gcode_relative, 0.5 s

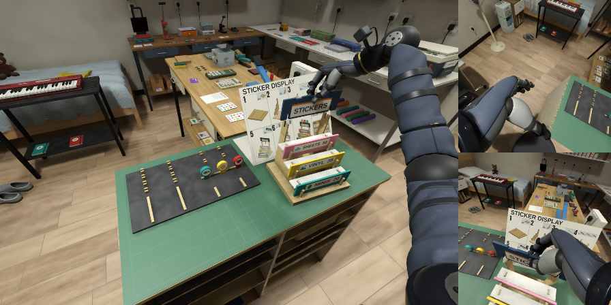R 589 -471 288, 1 47 -88, 100 -2 0, 1, tips 15 38 124, 24 54 125, 6 54 126, -10 43 56, -22 42 51. L 375 332 362, 24 -58 -78, -59 -72 36, 96, tips 15 12 123, 21 -106 124, 4 -106 125, -13 -107 122, -28 -104 102. Base. Head -20 41. Camera 129 -29 573, 71 -25 -66, -34 -94 0

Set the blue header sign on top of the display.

T1 G91 G1 X-0.7 Y-2.3 Z-4.8 A0.0 B0.0 C0.0 S0.0
